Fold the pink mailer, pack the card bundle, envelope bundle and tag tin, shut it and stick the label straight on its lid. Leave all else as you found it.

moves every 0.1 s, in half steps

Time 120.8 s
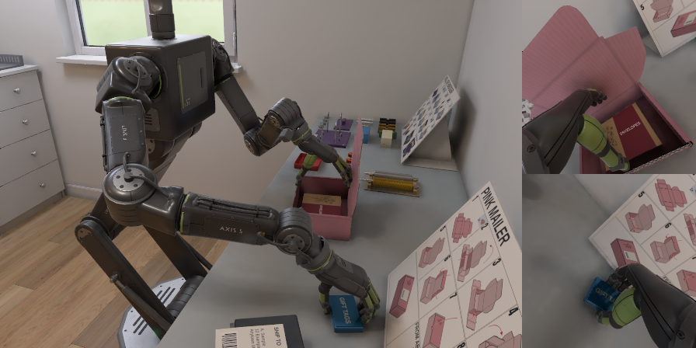C525 R541642401502600500600498502051t516513624i521579625m504580625r487580621l473576609e442579406 L542618490505600498402505520096t515519619i521387620m504386622r488386618l472390598e498610560

R498478504 L500488558494510499500
R501462503 L502486572493512501500e516504580
R500446504 L500486572493512501500e534488593
R500410504 L500484572493512501500e531482594
R495380511500502500500 L501486570495512502500e512490584
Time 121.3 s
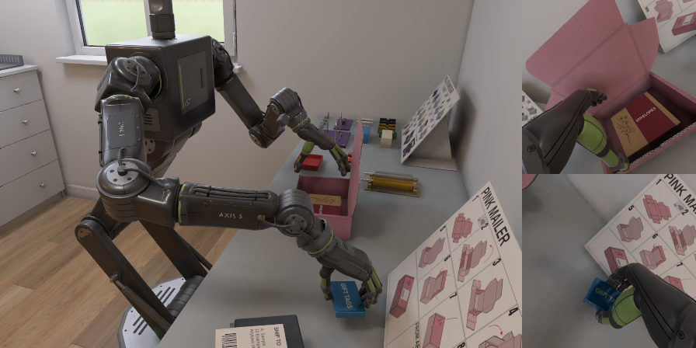C525 R541630401502600500600498502051t515513624i521579625m504580625r487580621l473576609e441575404 L542615507504600492405506529096t515519619i521387620m504386622r488386618l472390598e503610582

R480382539500506500500 L501486570495512502500e496494576
R464412576500506500500 L499486569493512501500e487494576
R451452607500506500500 L498486571493510501500
R447484623502508501500 L501486570495510502500
R458502633502508501500 L504486569495512502500
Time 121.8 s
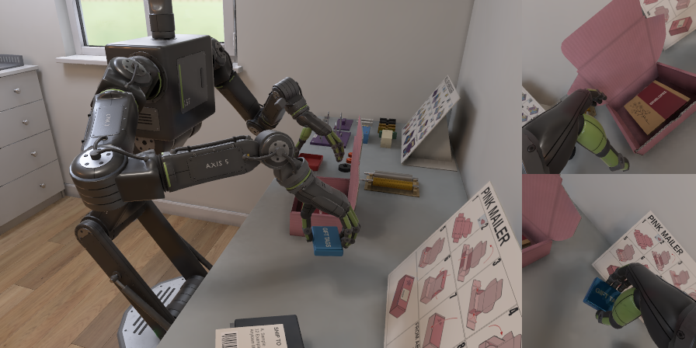C525 R531611422502600499600498496051t515513624i521579625m504580625r487580621l473576609e433568400 L542611525502599486408507539096t515519619i521387620m504386622r488386618l472390598e499608603

R474506637502508501500 L504486569493512501500
R497506640502508501500 L501488570493512501500
R517508640501508503500e593546542 L501488570495512502500
R531510639499506502500e607546558 L501488570495512502500
R535510636500506500500e607544572 L501488570492512503500
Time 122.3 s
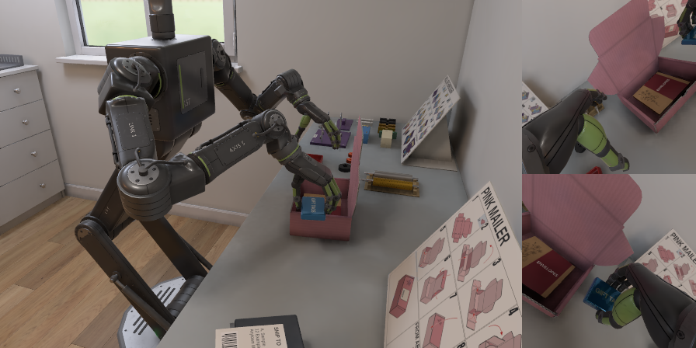C525 R531613458501600499599499488051t515513624i521579625m504580625r487580621l473576609e451579409 L543608544499598480413509549096t515519619i521387620m504386622r488386618l472390598e491601624

R535510636500508500500e604540583 L502486568493512501500
R533510635500508500500e600534595 L500486567493510501500
R534510633500506500500e591526604 L498486566495510502500
R532510623500506500500e577518601 L498486562495510502500
R520504577 L499490538496508500500
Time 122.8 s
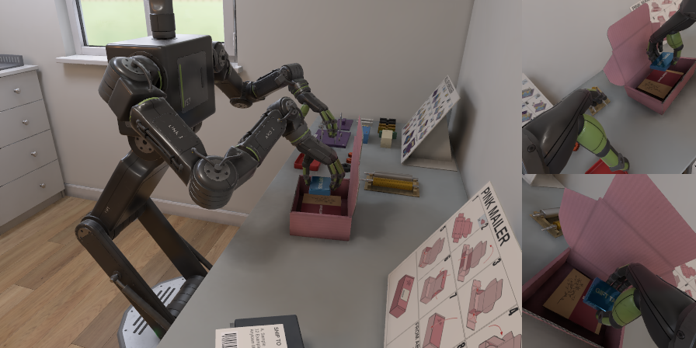C525 R541616494501600499598499481051t515513624i521579625m504580625r487580621l473576609e476587435 L544605562496596474418511556096t515519619i521387620m504386622r488386618l472390598e479591640

R504500527 L499496511
hold
hold
R497498496501500498500
hold
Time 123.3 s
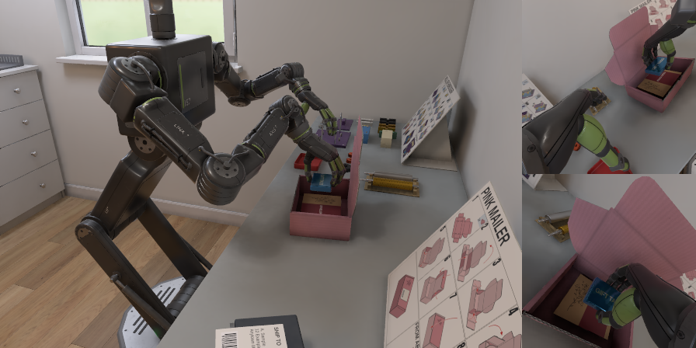C525 R541616497502600500598498481051t515513624i521579625m504580625r487580621l473576609e478588438 L544605563495596473419512558096t515519619i521387620m504386622r488386618l472390598e478591641

R502504501
R510516498
R511528496500498500500
R504532496
R499532497
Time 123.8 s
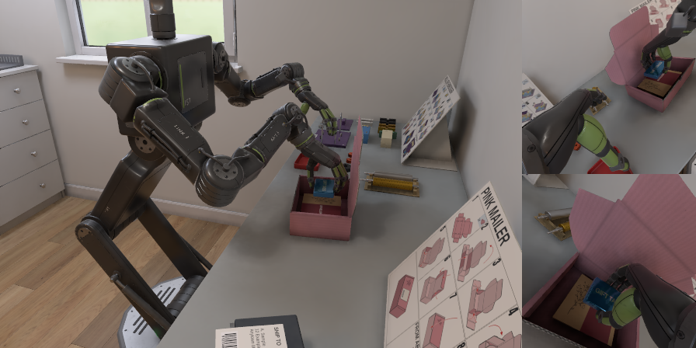C525 R544622497502600499598498482051t515513624i521579625m504580625r487580621l473576609e477590438 L544605563495596473419512558096t515519619i521387620m504386622r488386618l472390598e478591641

R496532500
R494530499
R495530497
R496528498
R496524498
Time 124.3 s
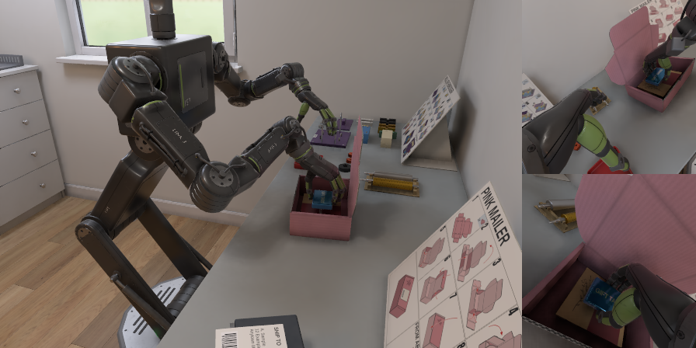C525 R543631497502600500598498482051t515513624i521579625m504580625r487580621l473576609e474593439 L544605563495596473419512558096t515519619i521387620m504386622r488386618l472390598e478591641

R496516500t499519497i499490499m500496500r501498500
R496506500
hold
R498498499
hold
Rt500509499i500495499m500497499r500499500
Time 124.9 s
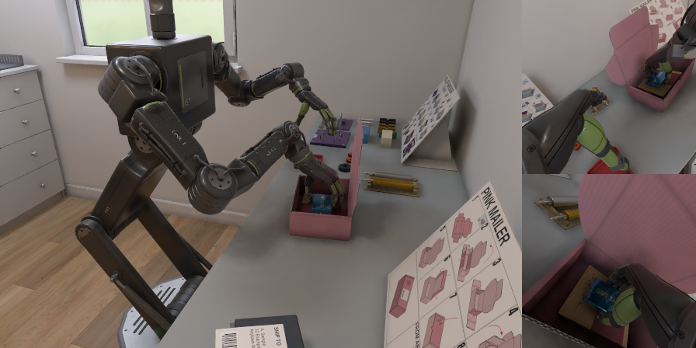C525 R543633497502600500598498482051t514514624i520579625m504580625r488580622l473576609e473594439 L544605563495596473419512558096t515519619i521387620m504386622r488386618l472390598e478591641

R498496499t501500500i500499500m500499500r500499500
Rt500498500i500502500m500502500r500502500l500502500
Rt500496500i500504500m500505500r500505500l500505500
Rt500492500i500509500m500510500r500509500l500512500
Rm500507500r500507500l500511500
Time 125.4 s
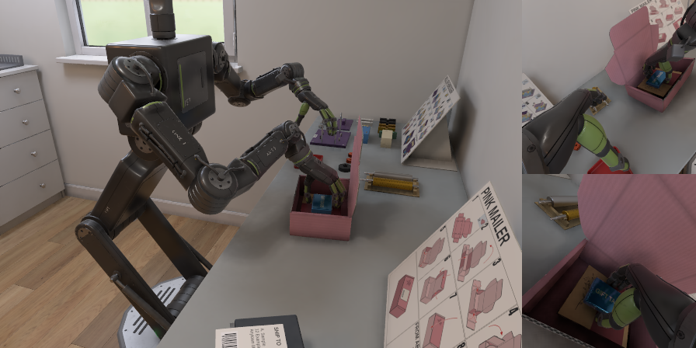C525 R543633497502600500598498482066t515506624i520586625m504588626r488587622l472585609e473594439 L544605563495596473419512558096t515519619i521387620m504386622r488386618l472390598e478591641

Rt500496500
Ri501501500
R498496499t500501500l500502499
R498492499
R498484499e508490497
R496474498l500499501e511486496
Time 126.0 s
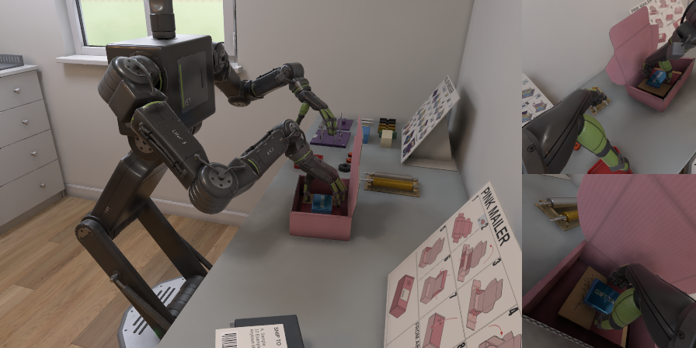C525 R543632498502600500598498482069t515505624i521589625m504589625r488589622l473591608e474593439 L544605563495596473419512558096t515519619i521387620m504386622r488386618l472390598e478591641

R496462498e513484497
R498448499l500499501e514480498
R498436499l500501500
R498430499
R498448499
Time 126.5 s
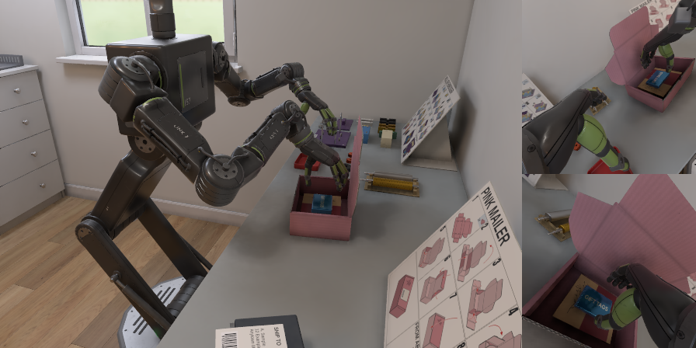C525 R543618497502600499598498482069t515505624i521589625m504589625r488589622l473590609e478588438 L544605563495596473419512558096t515519619i521387620m504386622r488386618l472390598e478591641

R498480499
R497502501
hold
hold
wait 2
R496498498
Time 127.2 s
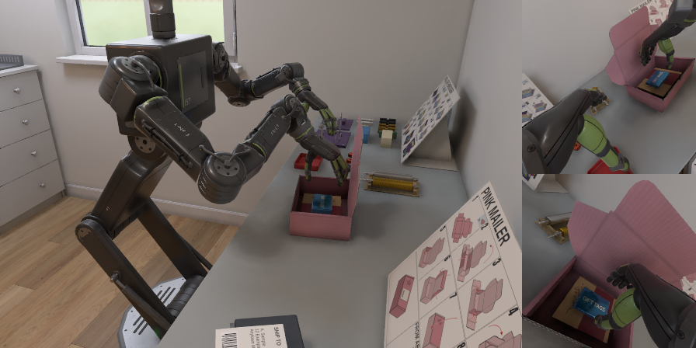C525 R543616498502600499598498482069t515505624i521589625m504589625r488589622l473591609e478587438 L544605563495596473419512558096t515519619i521387620m504386622r488386618l472390598e478591641

R496500496
hold
hold
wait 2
Lt500498501i500502502m500501501
Lt500496503i500505503m500504502r500502501l499499500
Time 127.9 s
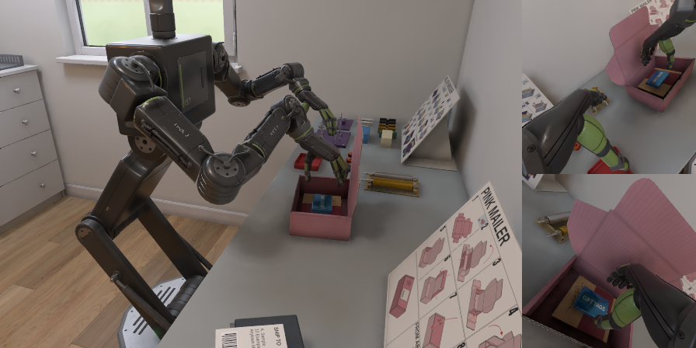C525 R543616497502600499598498482069t515505624i521589625m504589625r488589622l473591609e478588438 L544605563495596473419512558096t515519620i521387621m504387622r488386618l472390598e478591641

Lt500494503i500507503m500506503r500504503l499502501
Lt500494503i500506503m500506503r500506503l500504503
Lr500505503l500504503
Li500501501l500504503
hold
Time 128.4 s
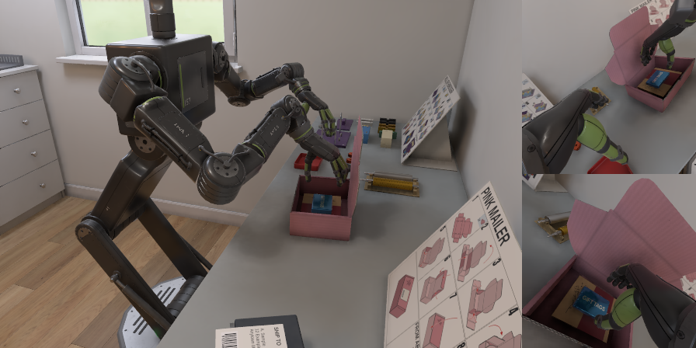C525 R543616497502600499598498482069t515505624i521589625m504589625r488589622l473591609e478588438 L544605563495596473419512558096t515512623i521394624m504394625r488393622l472395602e478591641

Ll500501501
hold
Rt500498500i500503500m500501500
Rt500492500i500509500m500506500r500503500l500501500
Rt500487499i500514499m500512500r500509501l500505498
Rt501486499i500513499m500514500r500511500l500509496
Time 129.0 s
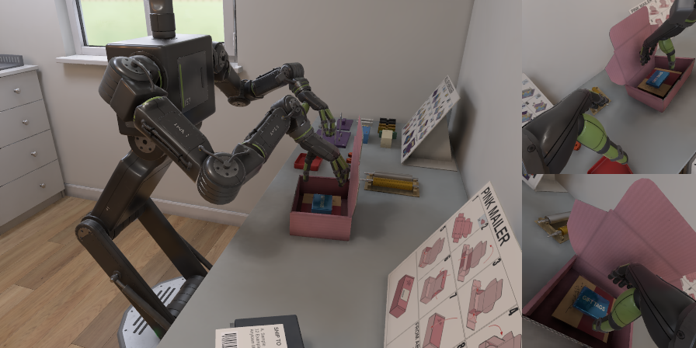C525 R543616497502600499598498482090t515495624i521601625m504598626r488596622l473594608e478588438 L544605563495596473419512558096t515512623i521395625m504394625r488393622l472397603e478591641

Rm500511500r500513500
Rr500509499l500508496
Rt500499500l499506497
hold
hold
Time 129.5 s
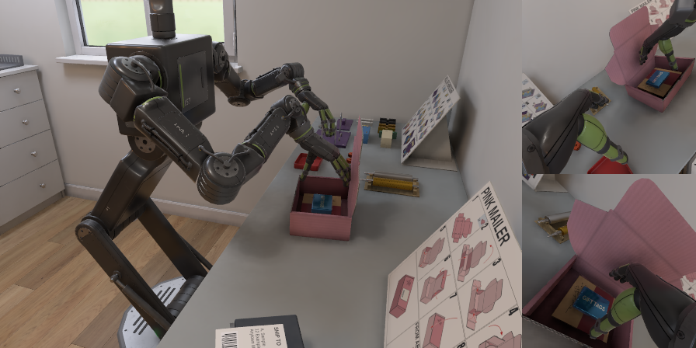C525 R543616497502600499598498482096t515488623i521606624m504606626r488607621l472604602e478588438 L544605563495596473419512558096t515512623i521395625m504394625r488393622l472397603e478591641

R477484444517498497500t500510501i500485501m500489499r500489500l500491505 L527494487487494507500t500485501i500511501m500511500r500511500l500508504
R454470390532496494500t500513501i500484501m500488499r500487500l501491505e396496381 L555492474475488514500t500484501i500512501m500512500r500512500l500510505
R445464360538494492500t500514501i500487500m500489500r500488500l501491504e362482364 L567488464471486517500t500486501i500512500m500511500r500510499l500510505
R450464363538492490500m500488501r500489500l500491503e355470387 L564488465470486514500t500495500i500509500m500512500r500511500
R477464368540492491500i500496500m500495500r500495500e369460414 L564490470470486514500t500495500i500503500m500505500r500505500l500504501
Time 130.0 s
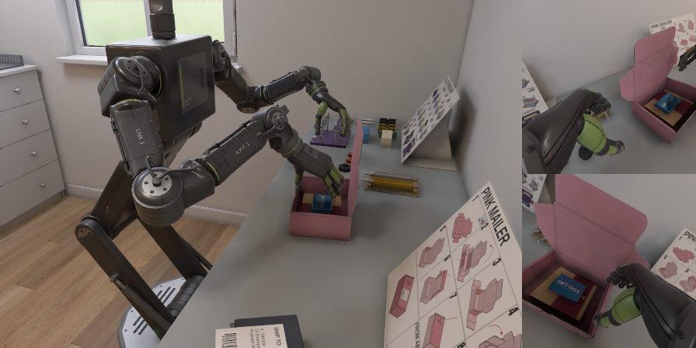C525 R533609469507596528599497486070t515504626i521588625m504589626r488589622l473588609e452584412 L559603555487586451412513546069t515495625i520412626m504411626r488410622l472409609e487595633

R511464371543492490500t500502498m500495500r500495500e402456442 L565492472470486516500i500504500m500505500r500505500l500503501
R545466375545494491500t500498500i500496500e451466469 L568492471470486516500i501500500m500500499r500503500
R566470381543494490500t500506500i500494500m500495500e498490495 L567494469470486514500t500491500i500504500m500503500
R578474403541494489500t500503500i500499500m500499500 L560494465474488512500t500497500i500501500m500501500
R583482423538494490500t500509500i500497500m500499500 L550492462477490511500t500490500i500506500m500504500
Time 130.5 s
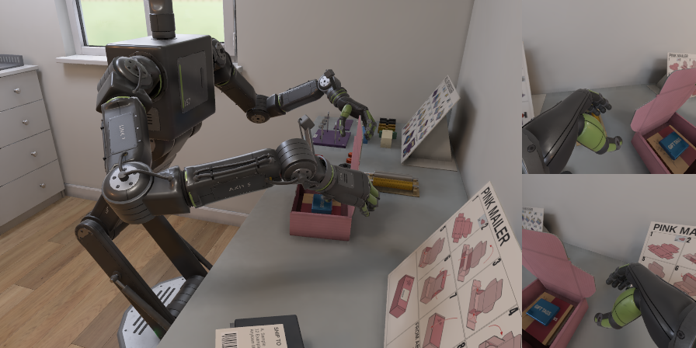C525 R549601440511576564599494491061t515508625i521583625m504585625r488586622l473585610e443579406 L576601546483568429406511533058t515487625i521415626m504414625r488413622l472411609e497600619

R583490472533494492500t500501500i500502500 L538494452485492508500t500505500i500499500m500501500
R584498533526496493500t500499500i500503500l500499500 L523496436491494504500i500499500
R564502552515498496500i500503500 L510498445m500499500
R527502531m500501500l499504499 L502498474
hold
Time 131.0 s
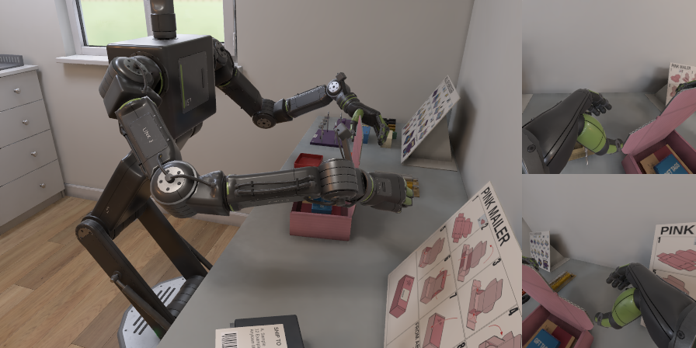C525 R565600444511564576599492493062t515509625i521585625m504585625r488586622l473584611e460583416 L581600534483563424405509529062t515492625i521415626m504415625r488414622l472411609e503602609

R495498502l499506498
Rl500500499
Rl500500499
Rl500499500
R501498503l499505498
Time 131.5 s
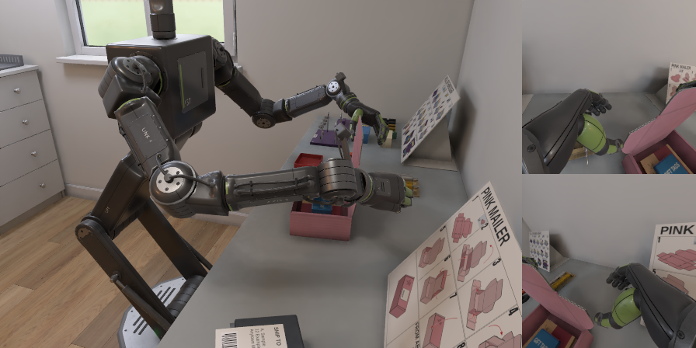C525 R564600444511565575599492492062t515508625i521585625m504586625r488586622l474581611e460583416 L581600534483563424405509529062t515492625i521415626m504415625r488414622l472411609e503602609

R499498502501500498500
hold
R497498501
hold
L498498499
R496498507 L499498493
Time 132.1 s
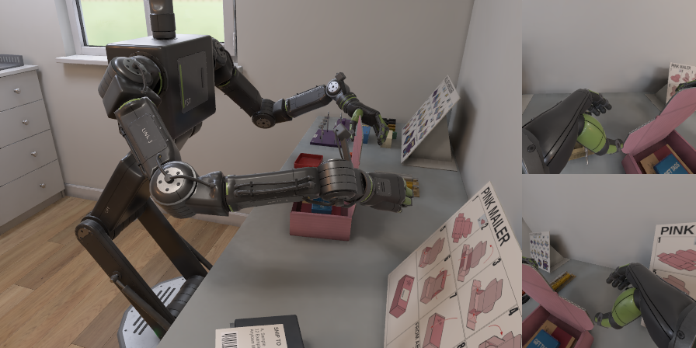C525 R565600445512564576599491492062t515508625i521585625m504586625r488586622l474584611e460583416 L581600534483563424405509529062t515492625i521415626m504415625r488414622l472411609e503602609

R496498512 L500498487
R497498514 L498498486
R500498513 L496496485
R502498514 L496496487
R502496514 L495498488
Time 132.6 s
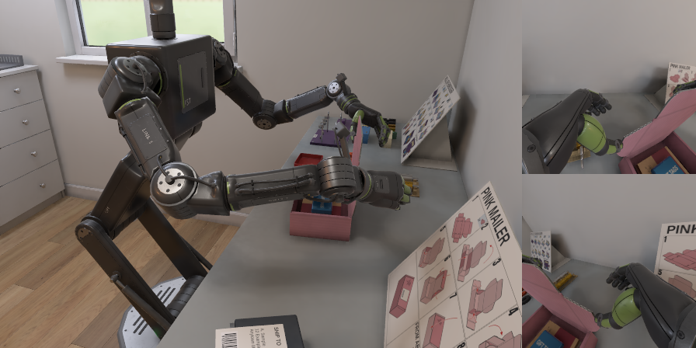C525 R565600448512564576599491492063t514507625i521585625m504586625r488586622l474584611e460584417 L581600530484564425405509529063t514492624i521415626m504415625r488414622l472411609e504603607

hold
L496498494t502499500
Lt503499500
Rt503502500 Lt504499500
Rt504502500 L496500498
R498498499 L499500502t505498500
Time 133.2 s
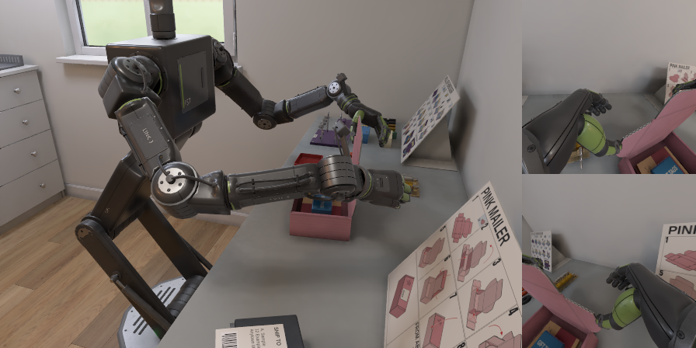C525 R565600449511564576599491493064t513507624i521585625m504586625r488586622l474584611e460583417 L581600530483564425405510529063t513493624i521415626m504415625r488414622l472411609e504602607

R497498496t505502500 L501500503t505498501
R497498501 L501498498t505498501
R499498506t504502500 L496496494
L495498493
R499496506
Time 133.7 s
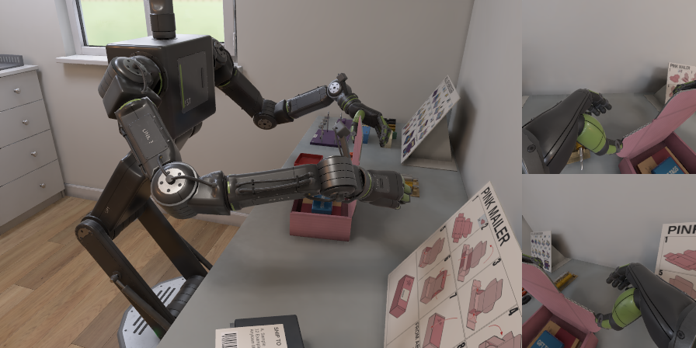C525 R565600448511564576599491493063t514508624i521585625m504586625r488586622l474584611e460584417 L581600530483564425405510529063t514492624i521415626m504415625r488414622l472411609e504602607

Lt505498500
hold
L497498496
R497498501t505502501 L500498500t506498500
R496498498 L501498503
R499498502t505502501 L498498499
R500496509t505502500 L496498494
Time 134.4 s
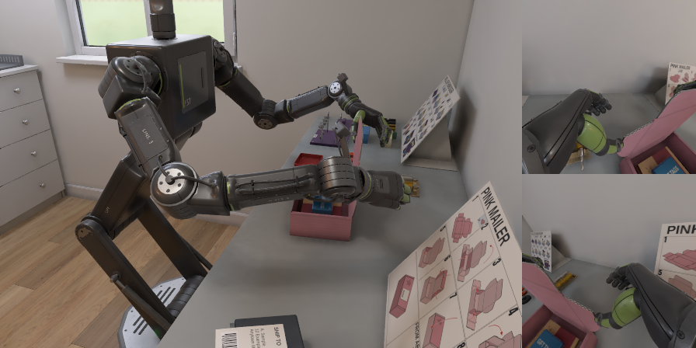C525 R565600448511564576599491493062t515508625i521585625m504586625r488586622l474584611e460584417 L582600530483564425405510529062t516491624i521415626m504415625r488414622l472411609e505602607

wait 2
R499498506
Lt505499501
L496498496
R492498507 L490498497
R486496511t506502500 L483498498
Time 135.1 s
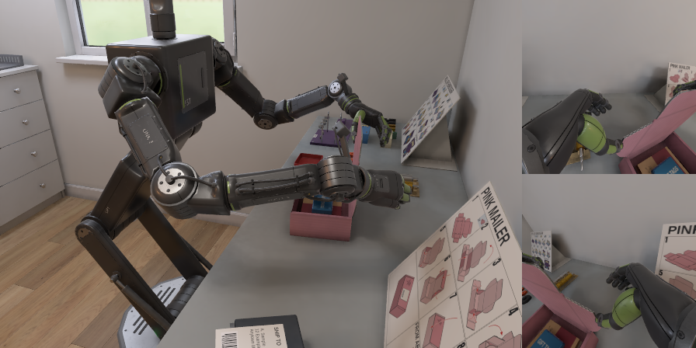C525 R564600448511564576599491493063t514508624i521585625m504586625r488586622l474584611e460584417 L581600530483564425405510529063t514492625i521415626m504415625r488414622l472411609e504602607

R480496513 L475498496
R477496515 L471498495t506498500
R474498521t508502501 L468498493
R473496527 L466498487
R475498532t510502501e479502489 L464498482
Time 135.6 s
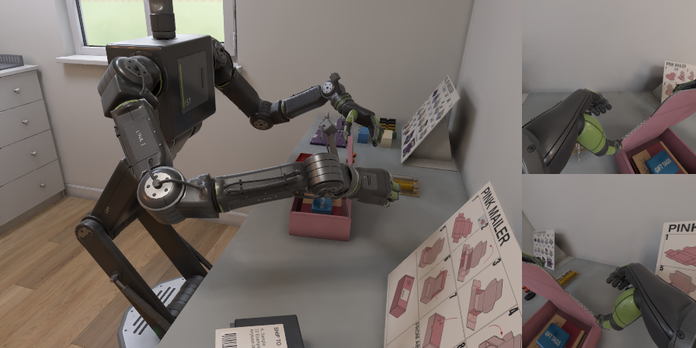C525 R558600451511565575599491493064t512507624i521585625m504586625r488586622l474584611e454585414 L575600530483564425405510529063t512493624i521415626m504415625r488414622l472411609e501604609

R478498536t511504501 L464498478t510497501
R480498535t509504500 L467500477
R482498531t504501500 L472498479t497500500
R488498532t501500500 L474498480t494502500
R494496530t499499500 L477498479
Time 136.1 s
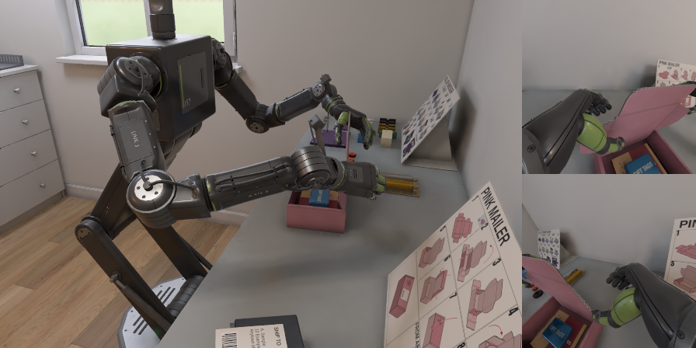C525 R554600459512564576599491492060t521511625i521585625m504586625r488586622l474584610e450586412 L567599523484563424405510529061t517491625i521415626m504415625r488414622l472411609e498607608

R496498530t498499500 L482498478
R498498526t498498500 L488498479
R500498518t498498500 L493496487
Rt496498500
hold
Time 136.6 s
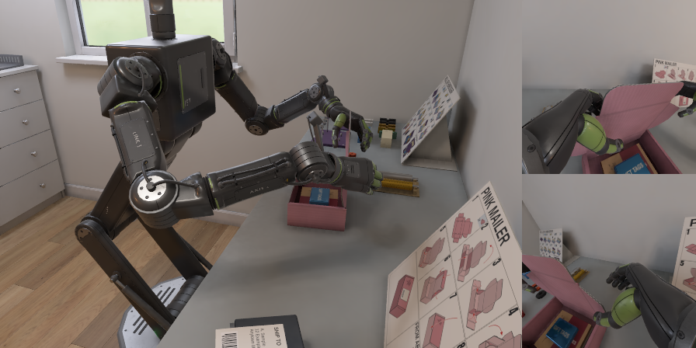C525 R554600464512564576599491492062t517508625i521585625m504586625r488586622l474585610e451586413 L565599519483563424405510529062t515492625i521415626m504415625r488414622l472411609e497608606

Rl500499500
hold
Rl499505499
R496498498l498507498
hold
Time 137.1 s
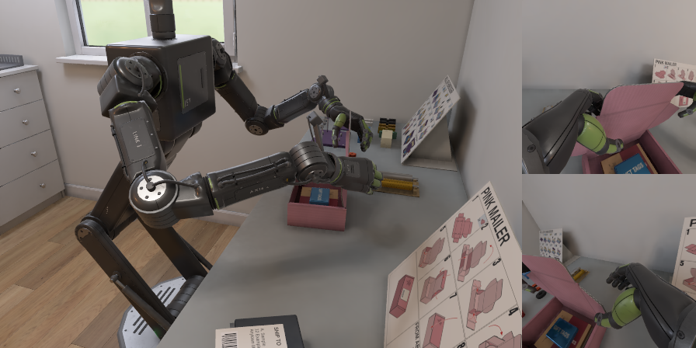C525 R554599464512564576599491492063t516508625i521585625m504586625r488586622l473585610e451586413 L565599519483563424405510529062t515492625i521415626m504415625r488414622l472411609e497608606

Rl500500499
Rl500499500
Rl499504499
hold
R494498490498500495500 L504498527499502497500
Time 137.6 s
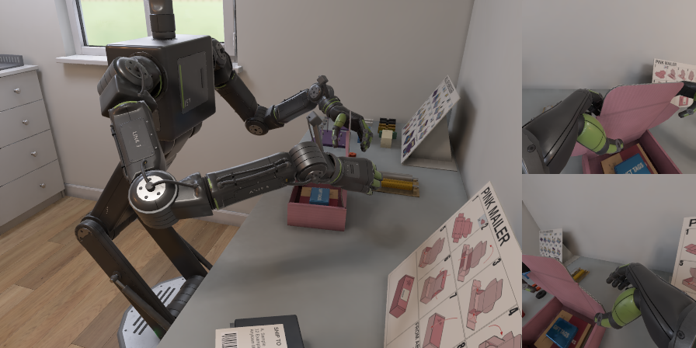C525 R554599464512564576599491492063t516508625i521585625m504586625r488586622l473585610e451586413 L565599519483563424405510529062t515492625i521415626m504415625r488414622l472411609e497608606

R485498472496502489500l500500499 L513498569498502495500
R489496468497504487500l500500499 L518498598499502493500e478486554
R503496477498504490500l499503499 L519498606498502490500
R517498488 L528498588497502492500
R521498497 L538498562498502495500
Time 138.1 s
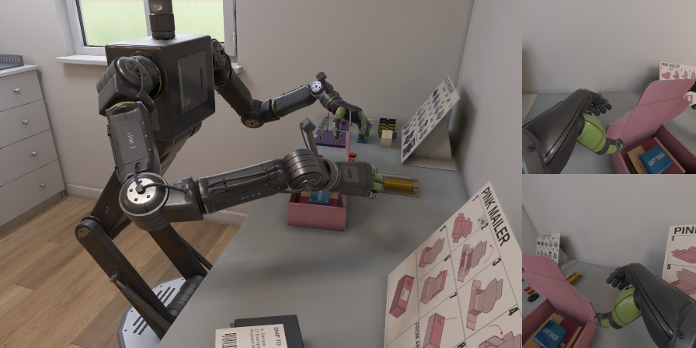C525 R554599458519564574598483490063t516508625i521585625m504586625r488586622l473585610e448587412 L570600542486563424406516530062t515492625i521415626m504415625r488414622l472411609e492604618

R518498504l500499500 L538496526
R511500510l500499500 L530496495501500498500
R504498511 L515496483
Rl499507498
hold
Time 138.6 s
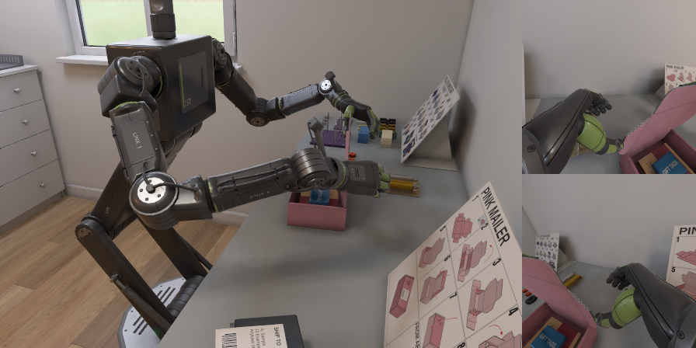C525 R557599459518564574598483490063t516508625i521585625m504586625r488586622l474581611e451587414 L577599543487564424407518531062t515492625i521415626m504415625r488414622l472411609e497603616

hold
L498498499
R499498502 L497498496
R497498505 L496498494
R498496508 L497498492
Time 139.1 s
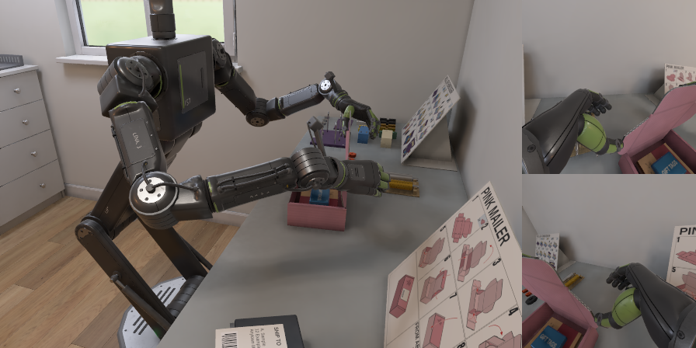C525 R557599460518564574598483490063t516508625i521585625m504586625r488586622l474585610e451587414 L577599543487564424406518531062t515492625i521415626m504415625r488414622l472411609e497603616

R498498508 L497498492
R499498506 L496498494t500500499
R498498504
Lt502499500
Rt501501499 Lt502499500
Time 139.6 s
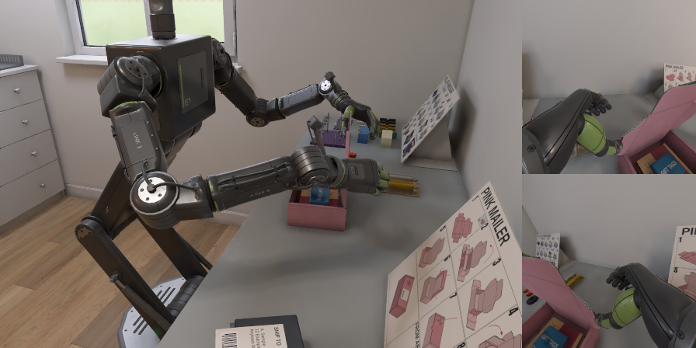C525 R557599461518564574598483491063t514507625i521585625m504586625r488586622l474585610e451587414 L577599542487564424407518531063t513493624i521415626m504415625r488414622l472411609e497603616

L498498499
R497498496 L498498504t503498500
R497498492 L501498507
R500498491 L504498506
R504498493t500500501 L507498504
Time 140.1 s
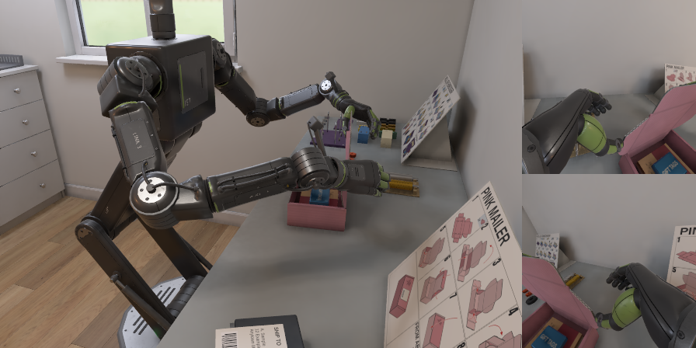C525 R557599460518564574598483490062t515508624i521585625m504586625r488586622l474585610e451587414 L578599543487564424406518531062t516491624i521415626m504415625r488414622l472411609e497603616

R503496499 L504498500t499500500
R501498503 L500498496t499501500
R499498506l500499500 L496496494
R498498508l499503499 L495496493
L496498494
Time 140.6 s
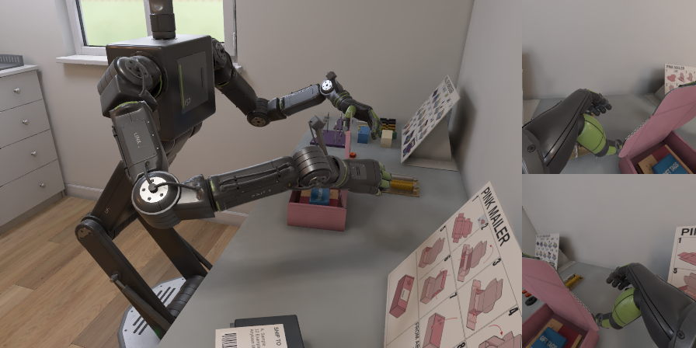C525 R558599461518564574598483490063t514508625i521585625m504586625r488586622l474583611e452587414 L578599542487564424407518531063t514493624i521415626m504415625r488414622l472411609e498603615

Rl498506498 Lt501499501
Lt502499501
Rt502501500 Lt502498501
Lt503498500
Rt503501500 Lt503497500
R496498504 L492500498
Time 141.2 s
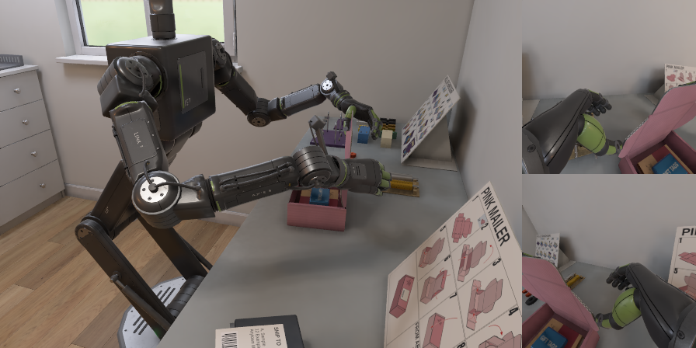C525 R558599461518564574598483491063t514508624i521585625m504586625r488586622l473584611e452587414 L578599542487564424407518531063t513493624i521415626m504415625r488414622l472411609e498603615

R492500507 L484500496t504497500
R489500508 L479500496
R488500510t503502500 L478500496
R485500513 L479500494t505498501
R481500515t504502500 L477500493
